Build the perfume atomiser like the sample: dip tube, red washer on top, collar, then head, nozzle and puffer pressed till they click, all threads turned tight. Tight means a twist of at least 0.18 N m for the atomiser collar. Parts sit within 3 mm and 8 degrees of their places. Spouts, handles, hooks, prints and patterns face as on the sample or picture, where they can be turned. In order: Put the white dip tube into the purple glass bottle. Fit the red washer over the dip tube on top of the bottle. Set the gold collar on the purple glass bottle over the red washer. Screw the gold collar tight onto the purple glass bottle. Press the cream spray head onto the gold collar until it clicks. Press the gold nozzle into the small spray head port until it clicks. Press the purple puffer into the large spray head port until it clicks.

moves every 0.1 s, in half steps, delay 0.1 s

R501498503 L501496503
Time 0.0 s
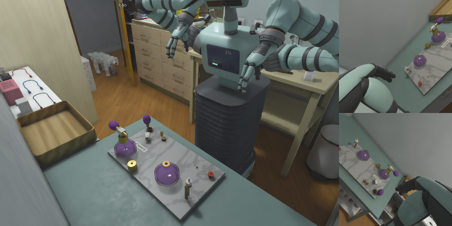C534 R507572464500600500429500430081t513490603i518589604m503590605e469532532 L556573390500600500571500570081t513510603i518411604m503410605e640561401

R500490504e505490504 L502488505e499492502
R502474505499500502500e513466515 L504472506499500502500e504472506
R505456509e520444523 L504454506e505454509
R505446509e520438523 L503444508497500501500e501446507
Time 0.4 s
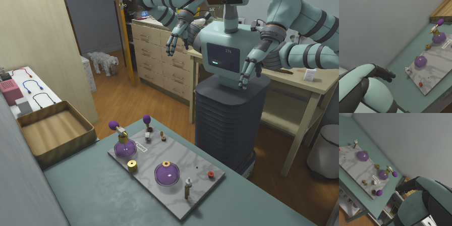C534 R507569464499600500429500430081t513490603i518589604m503590605e471529534 L557569390499600500571500570081t513510603i518411604m503410605e641559402

R502444505498500499500e519440520 L502444505e498448505
R497452501e515446516 L499452502e498452505
R496460498e513452510 L496460500e498454505
R495470498e510456507 L494470499501500498500e500456504
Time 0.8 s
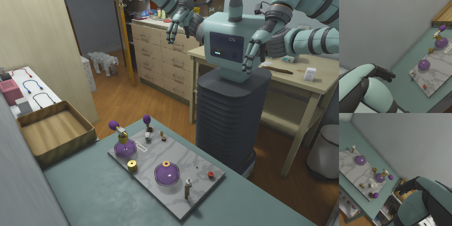C534 R508557465499600499429499430081t513490603i518589604m503590605e475515538 L557557390499600499571501570081t513510603i518411604m503410605e641547404

R496484500501500498500e507470503 L496486498e500470504
R499496502
L499500502500500500500
hold
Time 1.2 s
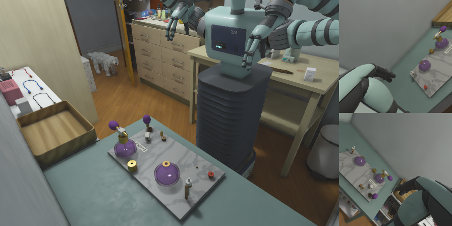C534 R507555464500600500429500430081t513490603i518589604m503590605e477508540 L557555390500600500571500570081t513510603i518411604m503410605e642540405

hold
hold
B504501502
R500496504 L502494505 B513503506
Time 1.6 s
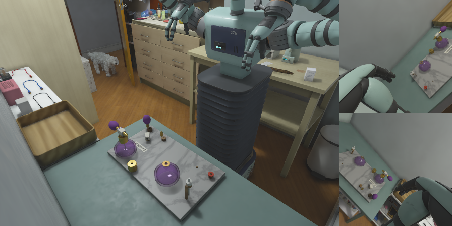C534 R507555464500600500429500430081t513490603i518589604m503590605e477509540 L556555389500600500571500570081t513510603i518411604m503410605e642540405

B526506512
B538509518
B548511522
B554512524
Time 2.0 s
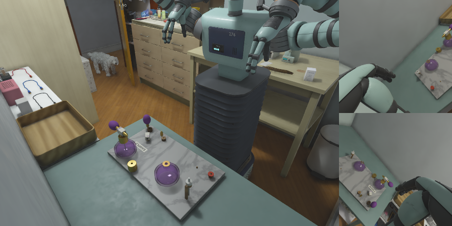C534 R503555450500600499432500427081t513490603i518589604m503590605e471509527 L556555378500600499568500573081t513510603i518411604m503410605e640540397

B556513526
B554513525
B549512523
B542510520
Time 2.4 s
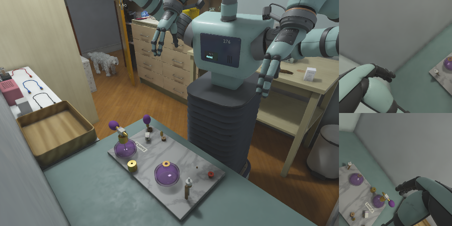C534 R495555421501600500438501422081t513490603i518589604m503590605e458509497 L553556353500600500562500578081t513510603i518411604m503410605e637540381

B532507515
B519504509
hold
hold
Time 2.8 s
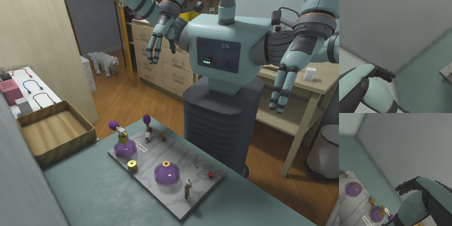C534 R493555407500600500441501419081t513490603i518589604m503590605e452508479 L554556341500600500559499581081t513510603i518411604m503410605e636540372

hold
hold
hold
hold
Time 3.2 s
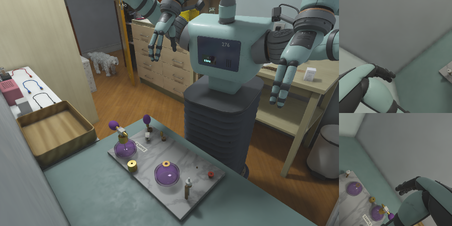C534 R494554409500600500441500419081t513490603i518589604m503590605e452508479 L555555344500600500559500580081t513510603i518411604m503410605e636540371

hold
hold
hold
hold
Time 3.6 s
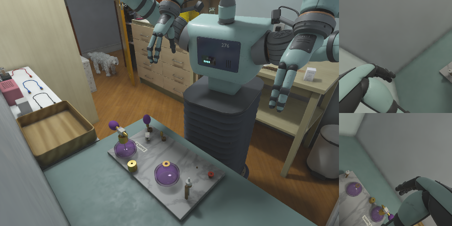C534 R493555408500600500441500419081t513490603i518589604m503590605e452509479 L554555343500600500559500581081t513510603i518411604m503410605e636540371

hold
R502502501500500496500
R511506501501500489500
R523510504503500479500e495508496
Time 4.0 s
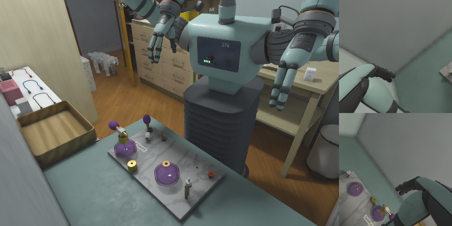C534 R494555408503600500441502419081t513490603i518589604m503590605e452509479 L554555343500600500559500581081t513510603i518411604m503410605e636540371

R537514506503500469500e493510497 L500496504
R549514507505502456500e487518494
R561514506508504444500e483526490
R571508508510508434500e481532489
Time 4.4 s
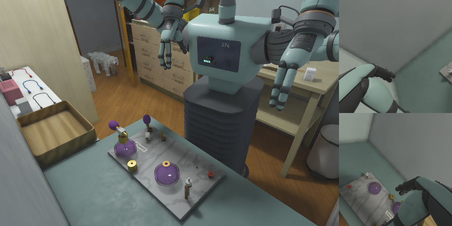C534 R504559409529596504443521421081t513490603i518589604m503590605e450511478 L554555343500600500559500581081t513510603i518411604m503410605e636540371

R580496508513514423500e478536490
R584478508518520412500e476542491
R585456506525526402500e475544493
R577434500532534391500e474548495
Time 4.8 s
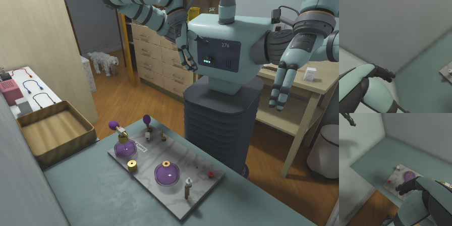C534 R524556410579561506459561432081t513490603i518589604m503590605e446518476 L554555343500600500559500581081t513510603i518411604m503410605e636540371

R556412488540540384500e473552496
R528396473549546379500e472556498
R494390455560552374500e471560502
R456394438569554369500e472564503
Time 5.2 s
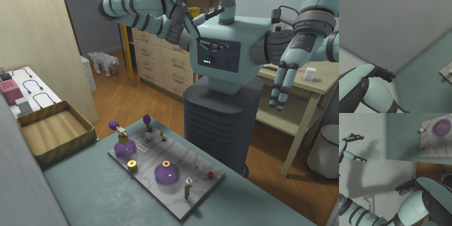C534 R535534405597481482512593465081t513490603i518589604m503590605e441528475 L554555343500600500559500581081t513510603i518411604m503410605e636540371

R416412424576556368500e473566505
R383444415583556366500e478564505
R358484417586554365500e477566512
R344530427587554368500e481564513
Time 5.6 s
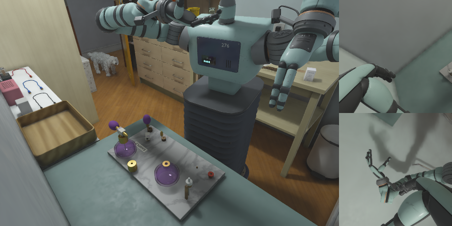C534 R513517385530442425584553492081t513490603i518589604m503590605e435540476 L554555343500600500559500581081t513510603i518411604m503410605e636540371

R346570443587554373500e485560513
R356604463586554379500e486560516
R375630489583552386500e487560518
R398642512581550396500e492550518
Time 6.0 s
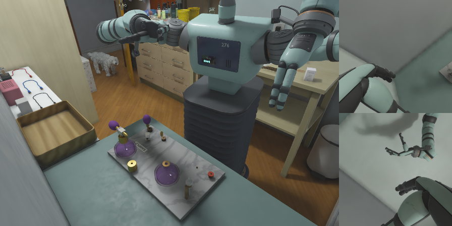C534 R478537373465507407590477464081t513490603i518589604m503590605e432553480 L554555343500600500559500581081t513510603i518411604m503410605e636540371

R421644532578548406500e493546519
R444636549573546417500e496540518
R465624563567544430500e496538518
R480604568561538440500e497532516
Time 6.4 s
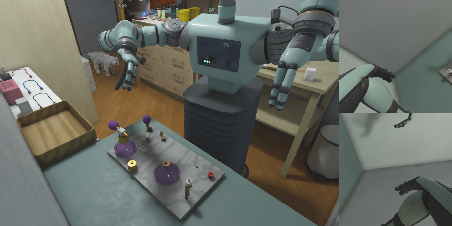C534 R464567380465571439552461424081t513490603i518589604m503590605e430563484 L554555343500600500559500581081t513510603i518411604m503410605e636540371

R489586568554532450500e498528514
R496568562549528461500e499522511
R501552555540522470500e501516507
R503536546532518477500e501514507
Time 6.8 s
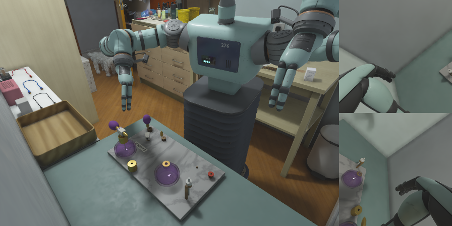C534 R461589396490598485515486402081t513490603i518589604m503590605e429569488 L554555343500600500559500581081t513510603i518411604m503410605e636540371

R504524535523512484500e501510503
R503512521513506491500e499506502
Re501504498
R498496504
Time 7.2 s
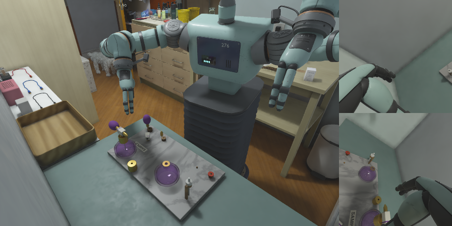C534 R462594403500600499507499400081t513490603i518589604m503590605e429572490 L554555343500600500559500581081t513510603i518411604m503410605e636540371

hold
R501498503
hold
hold
R501496503
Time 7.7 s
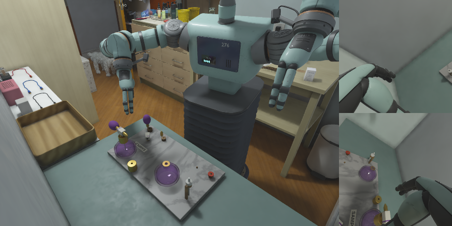C534 R462594403500600500507500400081t513490603i518589604m503590605e429571490 L554555343500600500559500581081t513510603i518411604m503410605e636540371

R501494503
hold
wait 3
Li499500500m500511500
Li497500500m500533492
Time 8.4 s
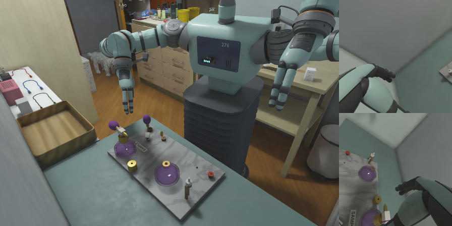C534 R462594403500600500507500400081t513490603i518589604m503590605e429571490 L554555343500600500559500581081t513510603i518411604m503410605e636540371

Li496500500m501547473
Li496500500m502539461
Lm502519467
hold
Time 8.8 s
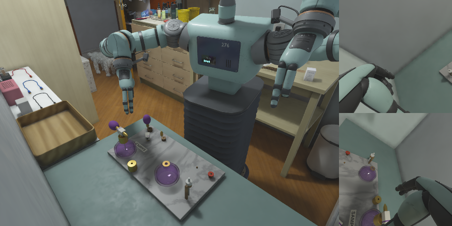C534 R462594403500600500507500400081t513490603i518589604m503590605e429571490 L554555343500600500559500581063t513510603i514411604m504458580e636540371

Lm500501494
hold
Rt500504501i500496501m500496500 L498500504t500496501i500505501
Rt500510501i500490501m500490500 L492508503500496500500t500490501i500510501
